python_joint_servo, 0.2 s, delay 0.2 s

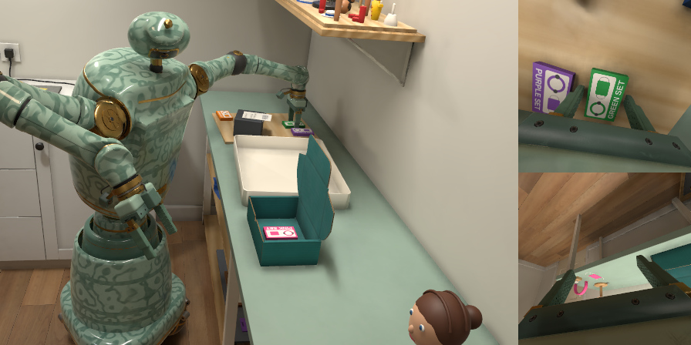R joints 46 125 -44 139 90 -36 40, 426 -422 134, 58 3 -81, -17 98 -9, 110. L joints 49 93 -48 57 130 -93 29, 351 744 25, 1 0 -100, -60 80 -1, 72. Torso joints 182. Base. Camera 928 -1226 784, -30 84 -44, 92 38 10
right.servo_j([0.805, 2.181, -0.762, 2.433, 1.563, -0.632, 0.689])
right.gripper.move(0.110)
left.servo_j([0.848, 1.630, -0.844, 0.998, 2.261, -1.630, 0.502])
left.gripper.move(0.072)
torso.move(0.182)
base.move(0.000, 0.000, 0.000)

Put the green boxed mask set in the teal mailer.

left.servo_j([0.848, 1.629, -0.843, 0.997, 2.260, -1.631, 0.503])
left.gripper.move(0.053)
